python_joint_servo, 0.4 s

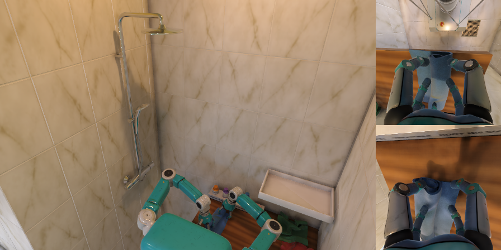R joints 80 35 -59 90 -93 85 23, 492 -46 36, 0 27 -96, -70 -69 -19, 66, tips 0 -40 123, 39 0 123, 0 39 123, -40 0 123. L joints 99 33 -73 123 -85 79 -115, 294 4 71, 0 -14 -99, -70 71 -10, 50, tips 0 32 123, 31 0 123, 0 -31 123, -32 0 123. Torso joints 329. Base. Camera -615 -357 1357, 77 42 -49, 47 -88 0
right.servo_j([1.390, 0.609, -1.033, 1.564, -1.620, 1.482, 0.399])
right.gripper.move(0.066)
right.move_thumb(0.000, -0.040, 0.123)
right.move_index(0.039, 0.000, 0.123)
right.move_middle(0.000, 0.039, 0.123)
right.move_ring(-0.040, 0.000, 0.123)
left.servo_j([1.736, 0.578, -1.272, 2.146, -1.475, 1.379, -2.007])
left.gripper.move(0.050)
left.move_thumb(0.000, 0.032, 0.123)
left.move_index(0.031, 0.000, 0.123)
left.move_middle(0.000, -0.031, 0.123)
left.move_ring(-0.032, 0.000, 0.123)
torso.move(0.329)
base.move(0.000, 0.000, 0.000)

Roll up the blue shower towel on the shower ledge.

right.servo_j([1.399, 0.610, -1.035, 1.570, -1.623, 1.490, 0.407])
left.move_index(0.032, 0.000, 0.124)
left.move_middle(0.000, -0.032, 0.124)
